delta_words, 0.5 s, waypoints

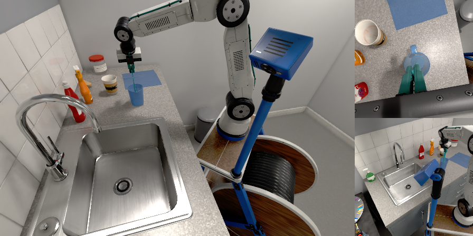R -235 398 864, -8 95 31, 97 0 25, 4. Camera 1524, 1 64 76, 100 -2 0

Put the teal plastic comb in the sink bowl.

R up 74 away 1 tipaway 0 close 4
